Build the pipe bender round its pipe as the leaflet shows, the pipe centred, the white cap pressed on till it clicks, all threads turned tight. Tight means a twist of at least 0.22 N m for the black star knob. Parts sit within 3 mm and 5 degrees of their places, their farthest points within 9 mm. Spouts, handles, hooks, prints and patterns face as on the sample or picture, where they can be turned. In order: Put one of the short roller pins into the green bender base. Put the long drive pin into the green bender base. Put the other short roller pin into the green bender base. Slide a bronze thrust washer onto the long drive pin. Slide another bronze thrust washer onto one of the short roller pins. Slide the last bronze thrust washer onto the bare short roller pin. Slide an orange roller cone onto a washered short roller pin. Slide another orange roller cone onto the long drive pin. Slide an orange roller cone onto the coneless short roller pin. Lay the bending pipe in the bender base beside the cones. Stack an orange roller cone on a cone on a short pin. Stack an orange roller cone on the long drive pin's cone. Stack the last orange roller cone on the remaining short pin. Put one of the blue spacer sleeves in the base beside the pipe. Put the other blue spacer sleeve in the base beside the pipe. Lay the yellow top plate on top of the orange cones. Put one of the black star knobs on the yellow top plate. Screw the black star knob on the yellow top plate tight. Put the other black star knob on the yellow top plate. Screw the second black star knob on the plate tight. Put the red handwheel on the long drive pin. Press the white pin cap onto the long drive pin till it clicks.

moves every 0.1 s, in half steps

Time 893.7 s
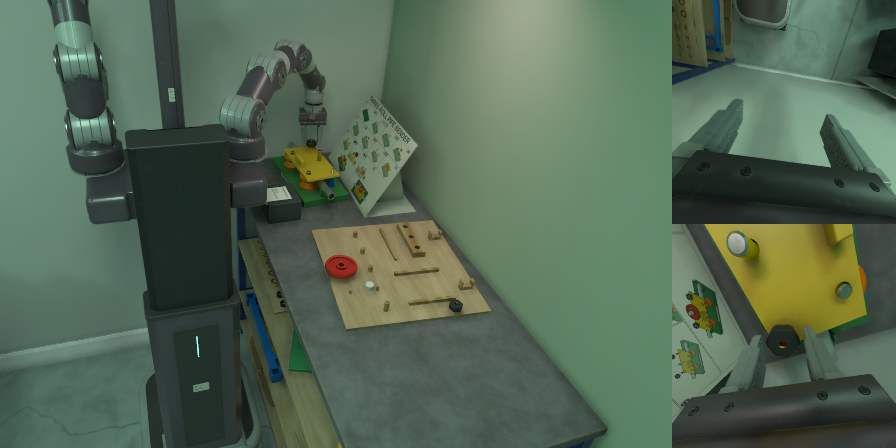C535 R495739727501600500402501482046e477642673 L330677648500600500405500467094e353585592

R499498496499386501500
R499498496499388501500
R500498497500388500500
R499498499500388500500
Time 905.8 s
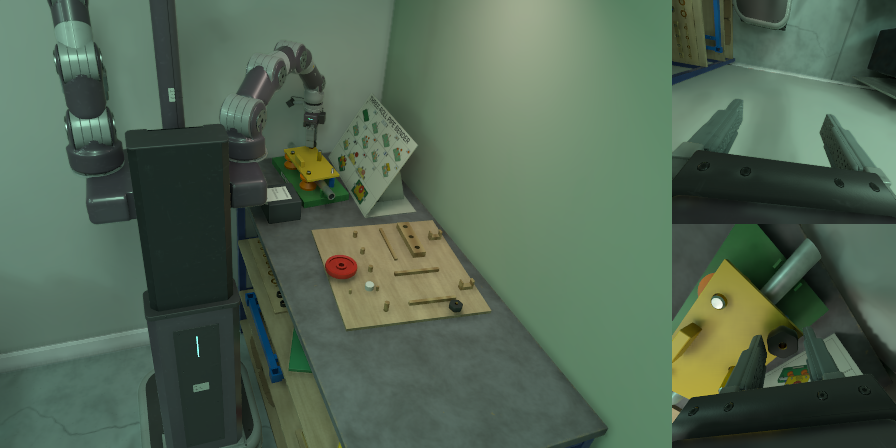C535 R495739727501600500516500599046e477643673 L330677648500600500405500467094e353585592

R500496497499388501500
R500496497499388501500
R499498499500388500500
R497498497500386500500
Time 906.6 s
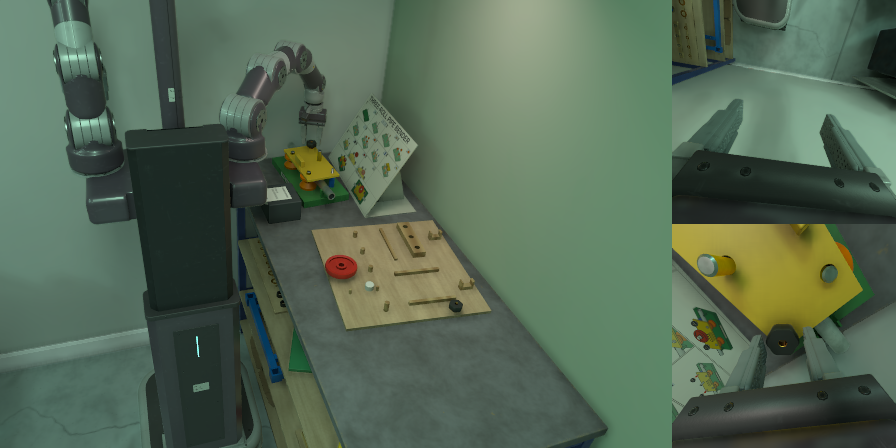C535 R496739727500600500401500512046e477643673 L330677648500600500405500467094e353585592

R497498497500386500500
R497496497500388500500
R499496499500388500500
R500498497500388500500
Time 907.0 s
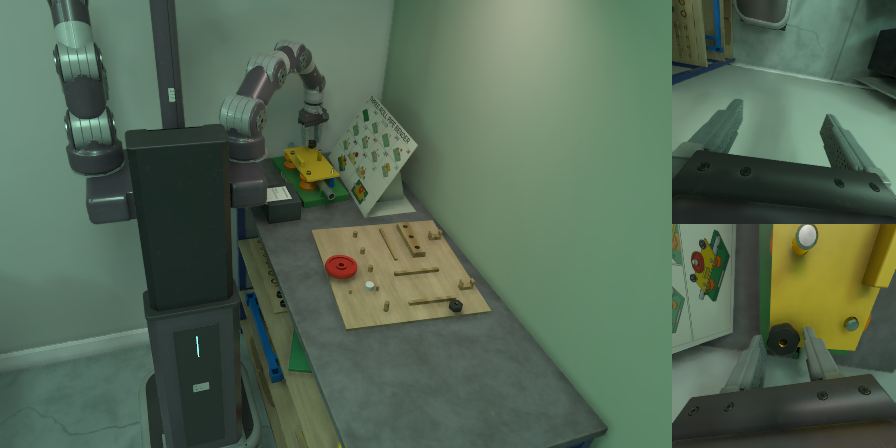C535 R495739727500600500430501428046e477642673 L330677648500600500405500467094e353585592

R500498497500386500500
R500498497500388500500
R499496499500388500500
R499496499500388500500
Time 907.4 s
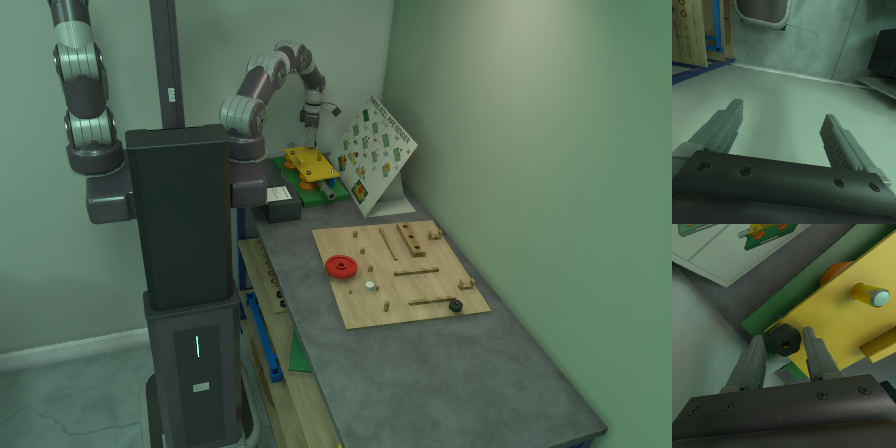C535 R496740727501600500504500400046e477643673 L330677648500600500405500467094e353585592

R497496497500386500500
R499498496499388499500
R500498497499388501500
R500498497499420501500
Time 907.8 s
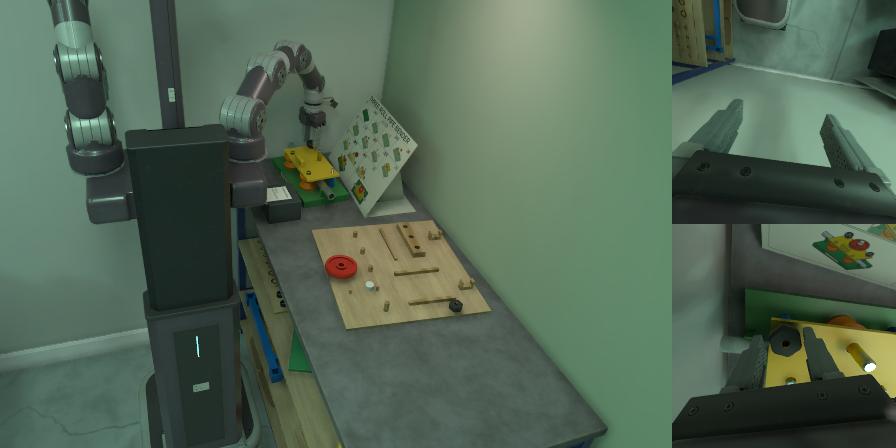C535 R495739727501600500575499434046e477643673 L330677648500600500405500467094e353585592

R500498497500462500500
hold
R497496497500500500460
R497496497500502500460
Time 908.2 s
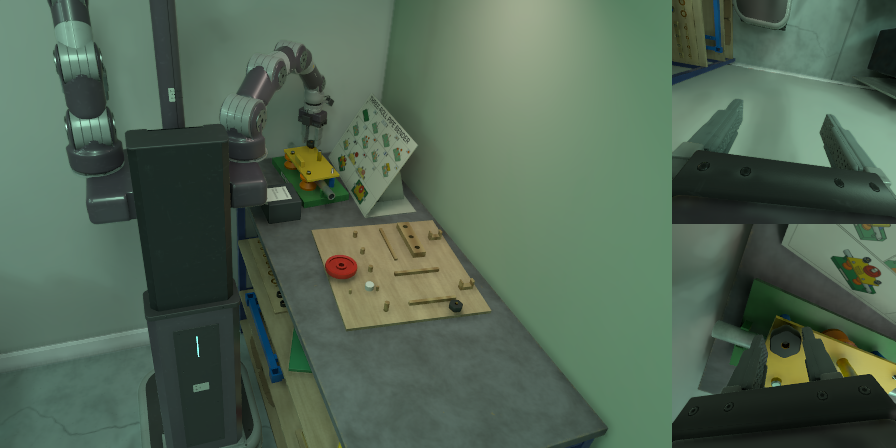C535 R496740727501600500585499447043e477643673 L330677648500600500405500467094e353585592

R496496499500502500490
R496496499501500501490
R496496499501502501490
R496496499500530500500
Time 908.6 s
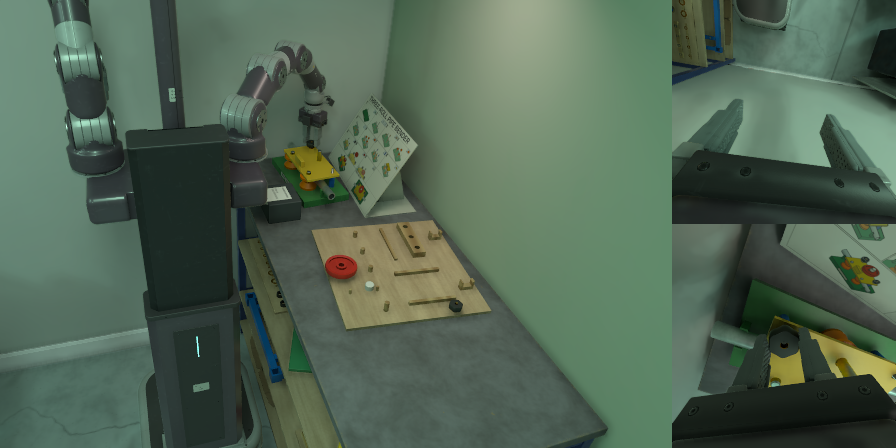C535 R496740727501600500584499445036e477643673 L330677648500600500405500467094e353585593

R496496499501568499500
R496496499501594499500
R496496499501602499500
R496496499501604499500
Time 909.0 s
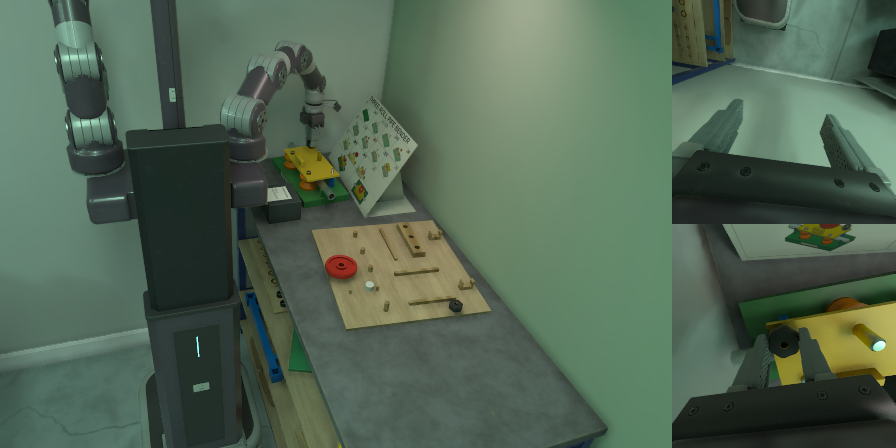C535 R496740727501600500542499409036e477643673 L331677648500600500405500467094e353585593

R494496500501604499500
R494496500501604499500
R494496500501604499500
R494496500501604499500
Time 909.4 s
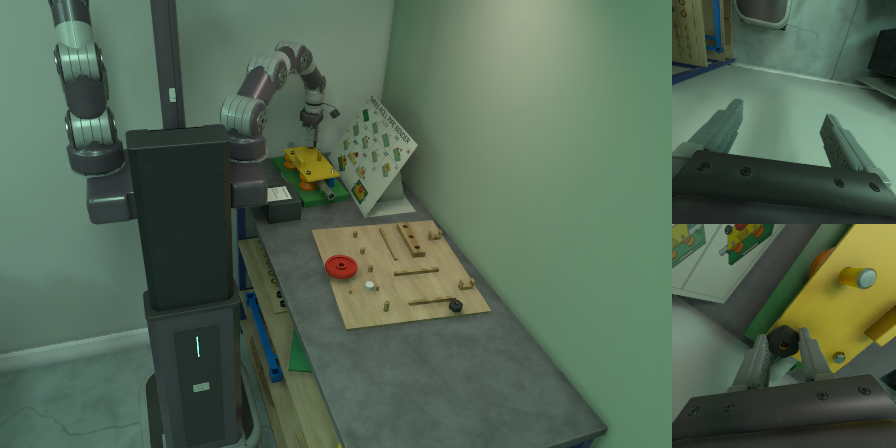C535 R496740726501600499471500404036e477643673 L331677648500600500405500467094e353585593

R496496501501602499500
R496496501503602497500
R496496501504604499500
R496496501504590499500
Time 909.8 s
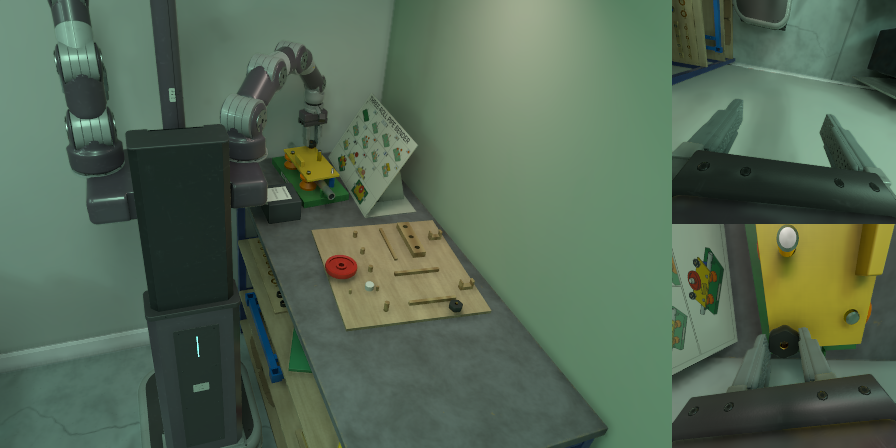C535 R496740726500600499411500455036e477643673 L330677648500600500405500467094e353585593

R496496501504570499500
R496496501503558497500
R496496501503554497500
R496496501503554497500
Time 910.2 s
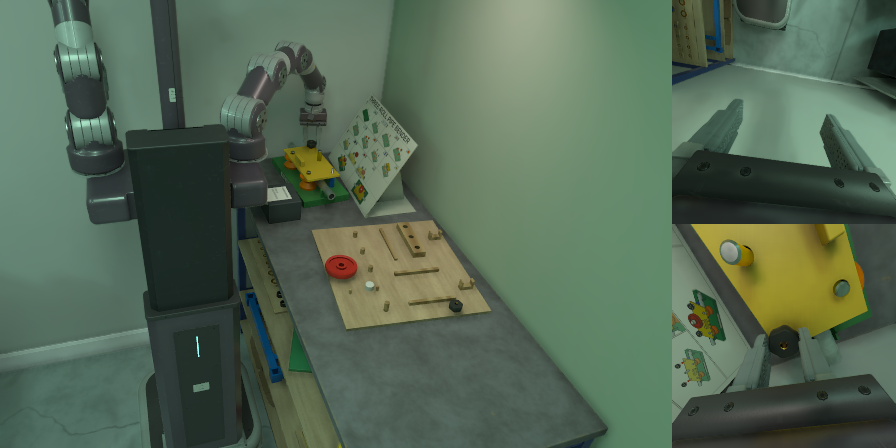C535 R496740726500600499400500494036e477643673 L330677648500600500405500467094e353585593

R496496501501554499500
R496496501501554499500
R496496501501556499500
R496496501501546499500
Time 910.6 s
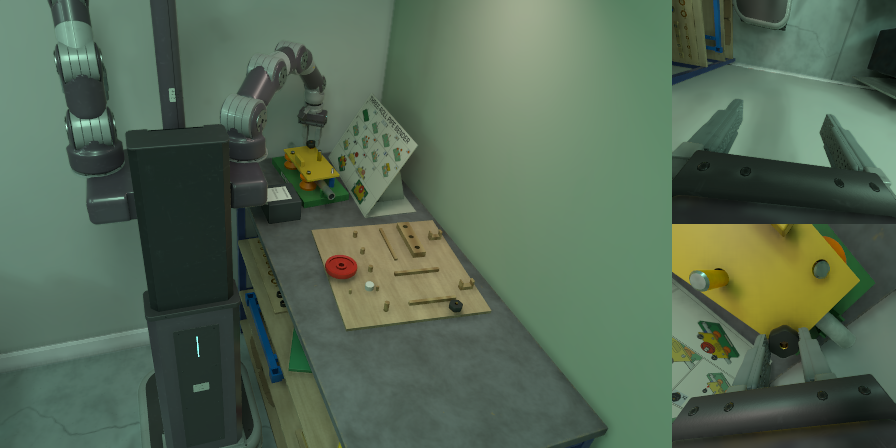C535 R496740726500600499403500526036e477643673 L330677648500600500405500467094e353585593

R496496501501534499500
R497498497500486500500
hold
hold
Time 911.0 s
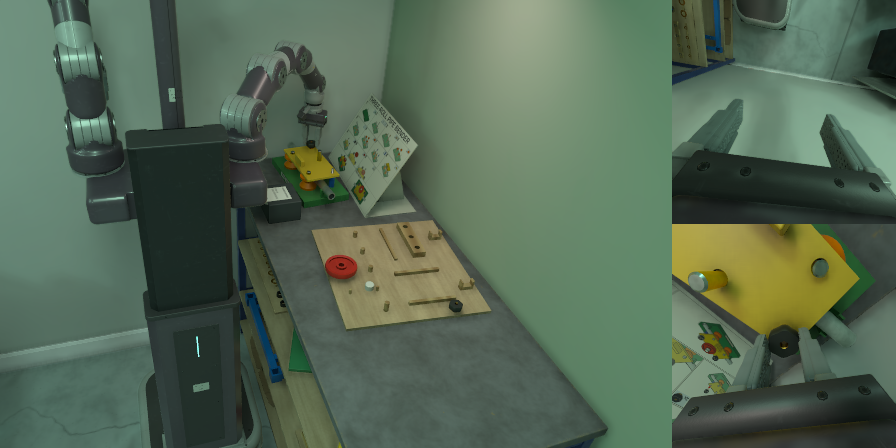C535 R496740726501600499404501527036e477643673 L330677648500600500405500467094e353585593

hold
hold
R497498497500512500500
R497498497500524500500
R497498497500522500500
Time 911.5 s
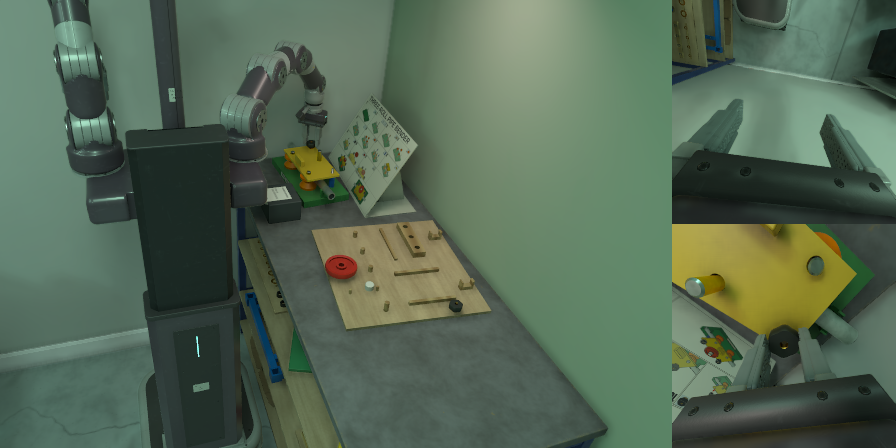C535 R496740726501600499406501535036e477643673 L330677648500600500405500467094e353585593

hold
hold
R497498497500506500510
hold
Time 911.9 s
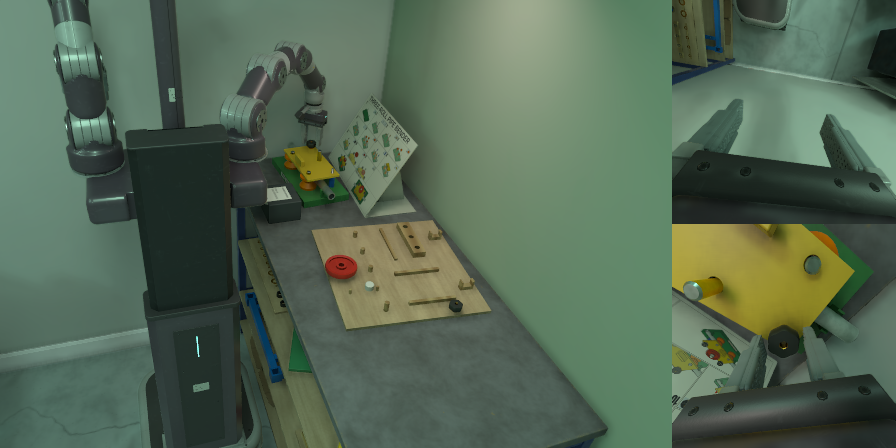C535 R496740726500600499407501536046e477643673 L330677648500600500405500467094e353585592

hold
hold
R500492497
R501470496500500500500
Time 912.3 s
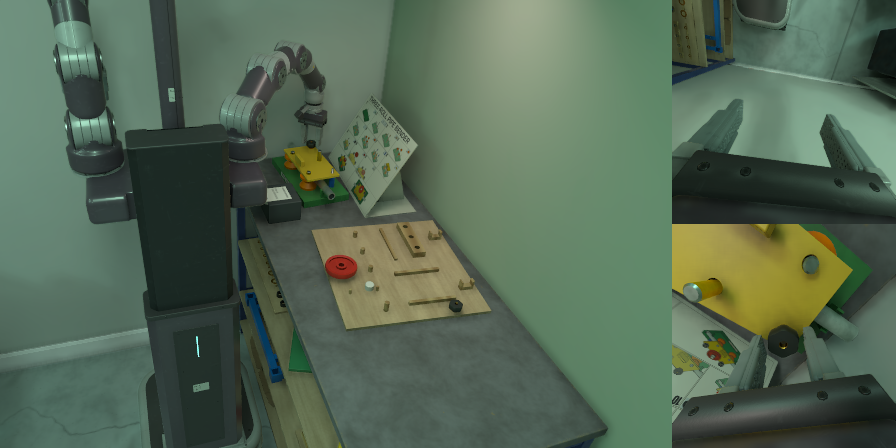C535 R496739726500600499407501538046e477643673 L330677648500600500405500467094e353585592

R504448490500498500503
R517444469501506501500
R531452443501516501500
R545466421500526500500
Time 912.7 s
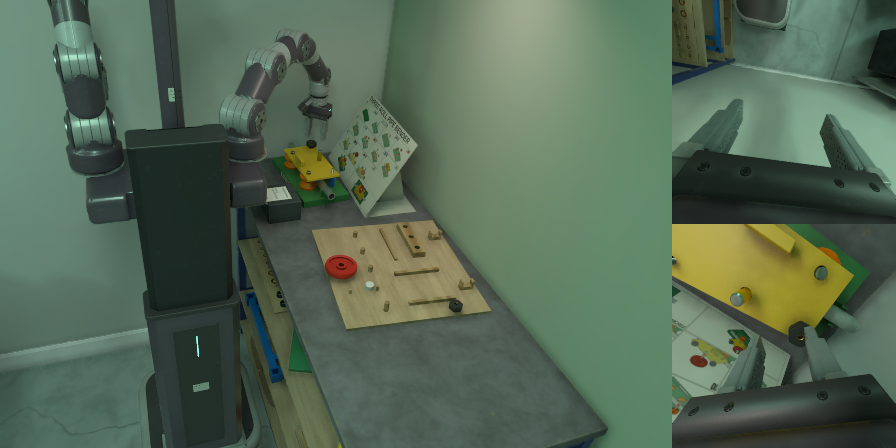C535 R499730721500600500409500542049e479633669 L330677648500600500405500467094e353585592

R554478407500532500500
R558490402500536500500
R559498401497538500500
R559506398497538500500
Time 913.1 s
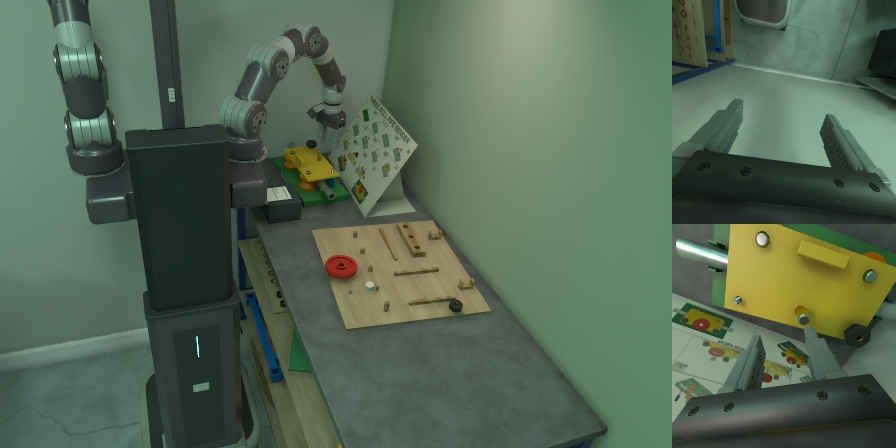C535 R513728699500600500424500565049e486623658 L330677648500600500405500467094e353585593

R558510400500538500500
R557510401500540500500
R558508402499540499500
R557510404499540499500
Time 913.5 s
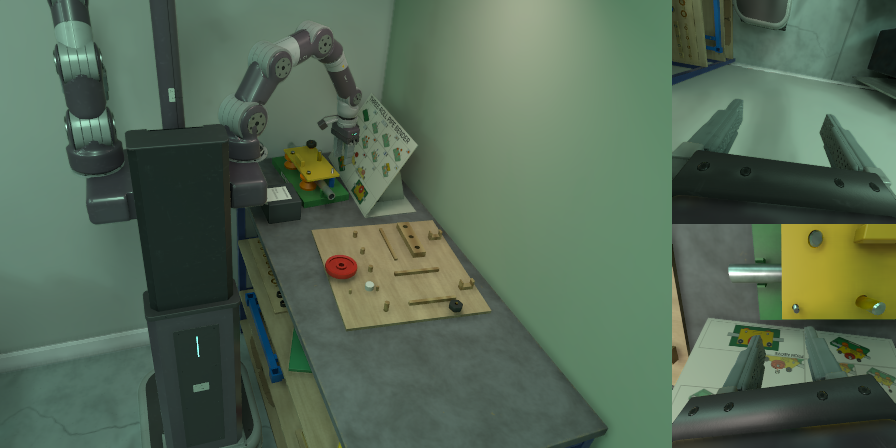C535 R524730682499600500442499582049e494621648 L330677648500600500405500467094e353585593

R555510405499540499500
R554510407497540500500
R555510408497540500500
R554510409500540500500
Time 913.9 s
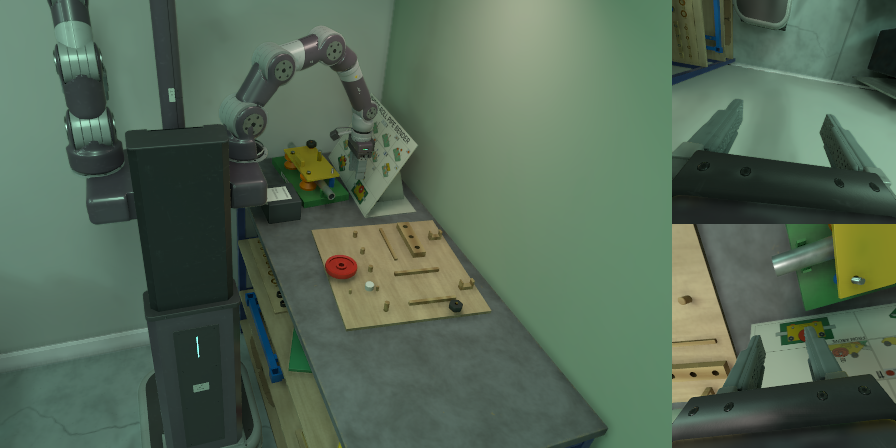C535 R537733661499600500471500596049e502621638 L330677648500600500405500467094e353585593

R554510409500540500500
R554510409499540499500
R554510409499540499500
R555510408499540499500
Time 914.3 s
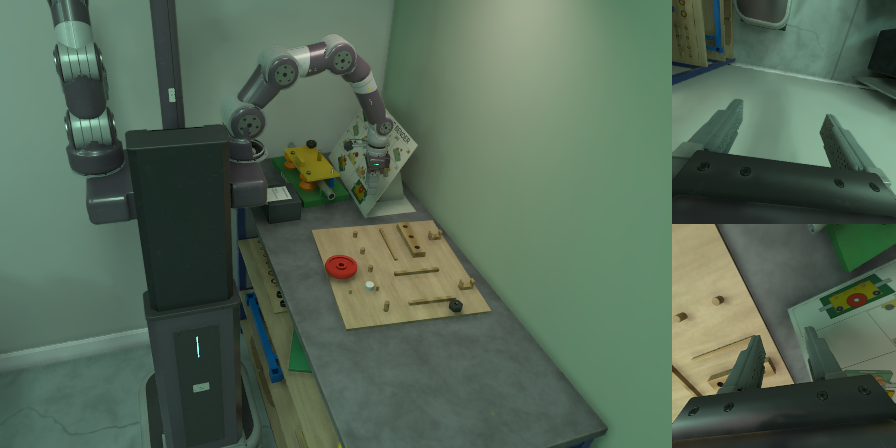C535 R547735645499600501496499600049e509623628 L330677648500600500405500467094e353585593

R557512407499540499500
R559512407499540499500
R559512404499540499500
R559512401499538499500
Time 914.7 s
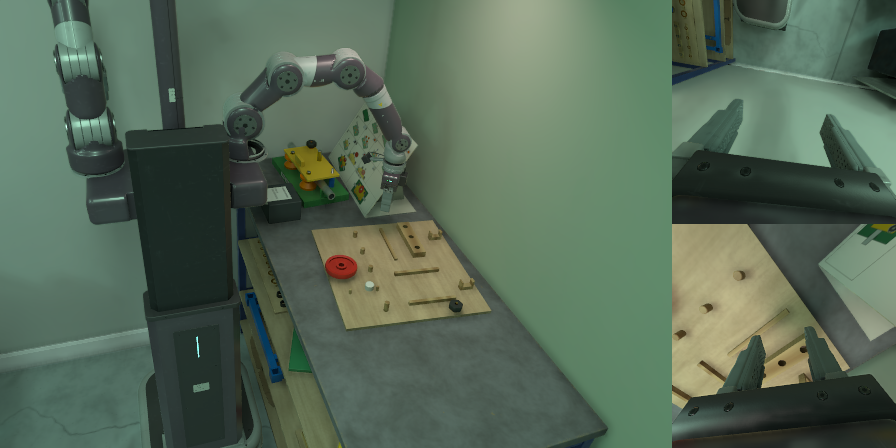C535 R561738623499600501527500596049e517627616 L330677648500600500405500467094e353585593

R559512404499538499500
R561512402499538499500
R561514402499536499500
R559522401499534499500
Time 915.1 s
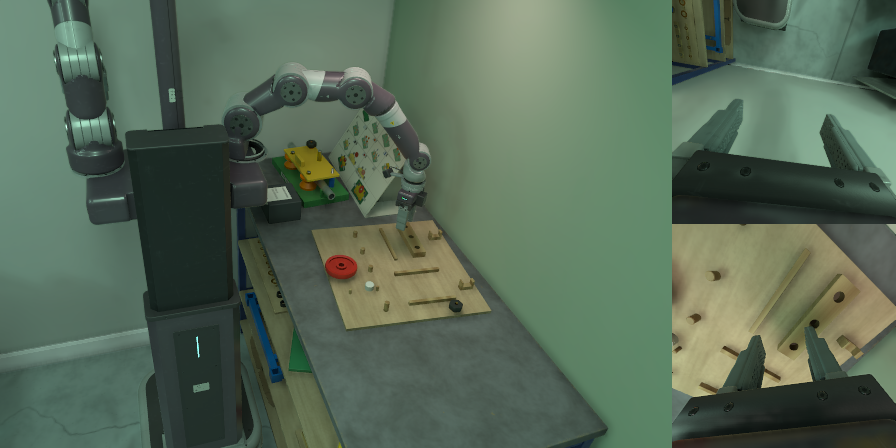C535 R574740604499600501551500586049e523635604 L330677647500600500405500467094e353585593

R558528405499534499500
R555536411497532497500
R548544421497526497500
R534548441499518499500
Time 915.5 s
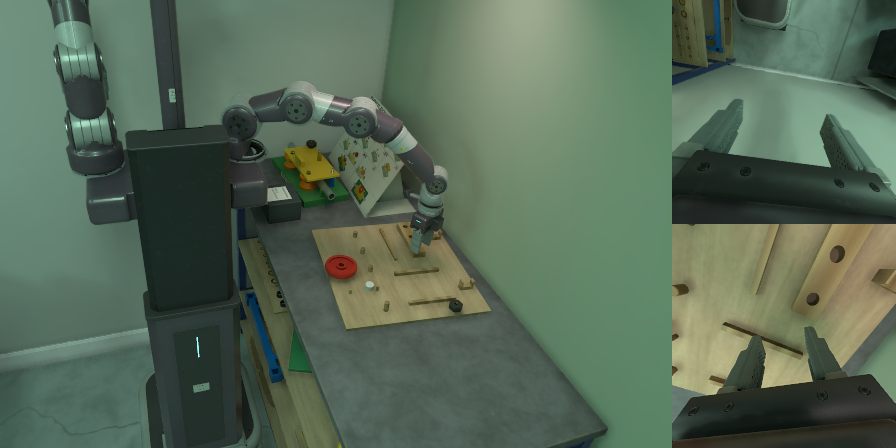C535 R584748586499600501568500574049e528651593 L331677647500600500405500467094e353585593

R521544462499512499500
R510528482
hold
hold
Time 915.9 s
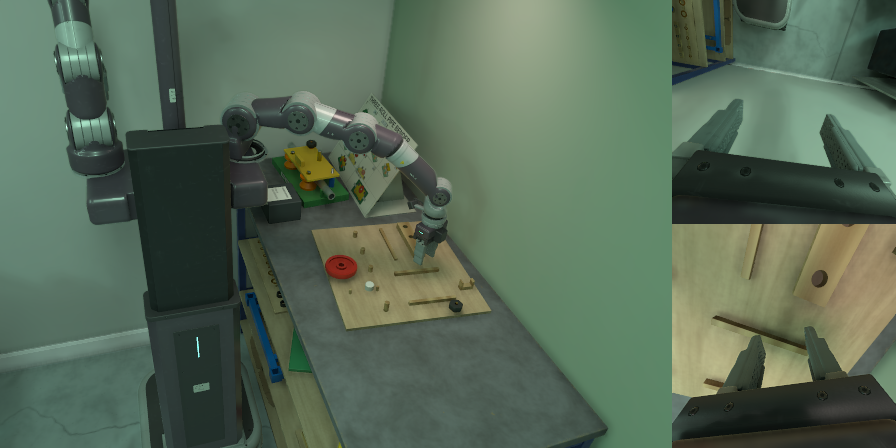C535 R587753583499600500570500571049e529660590 L331677647500600501405500467094e353585593

hold
R499500501
hold
B497500500
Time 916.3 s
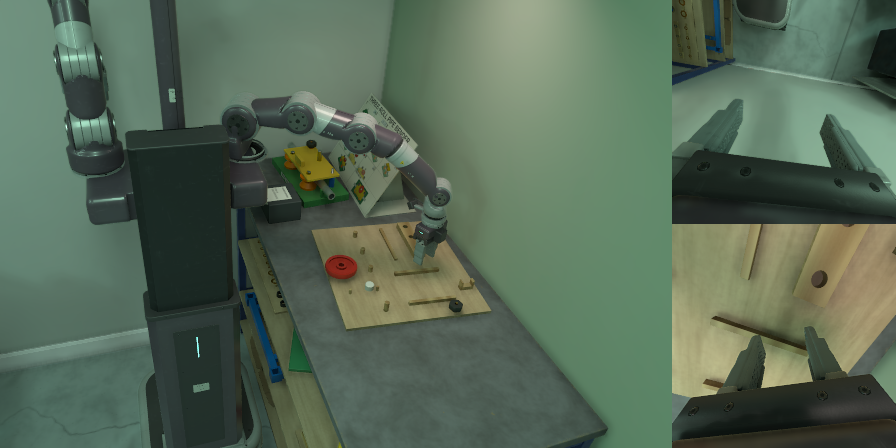C535 R587753583499600500570500571049e529661591 L331677647500600500405500467094e353585593

B487500500
B474500500
B460500500
B450500500
